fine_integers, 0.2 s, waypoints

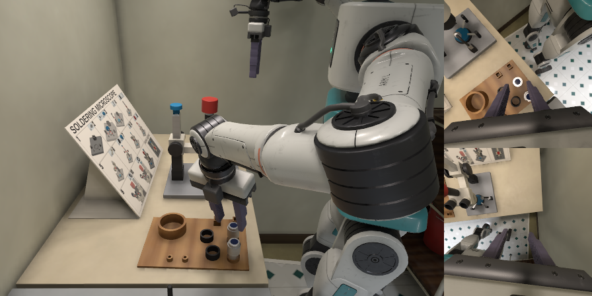R 389 -260 318, 0 1 -100, 8 -100 -1, 58. L 306 271 85, -7 -33 -94, -98 21 0, 48. Base. Camera 164 805 535, 27 -86 -43, -95 -32 3
38930,-25955,31831,-31333,-1223,13,5759,30636,27054,8489,17906,-22198,3122,4775,0,0,0

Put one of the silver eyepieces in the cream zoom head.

38932,-25946,31827,-31331,-1221,12,5759,30479,26493,6889,17907,-22197,3121,4775,3,0,0
